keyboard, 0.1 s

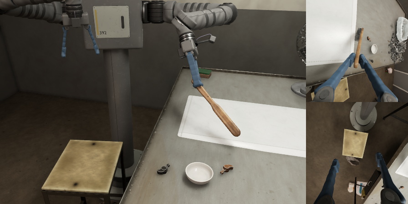R -309 331 1043, 0 100 0, 97 0 26, 124. L 169 401 878, 20 79 -58, -32 -51 -80, 12. Camera 1442, 0 48 88, 100 0 0

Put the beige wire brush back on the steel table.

L> d5 f4 w11 i1 q3 l3 x12
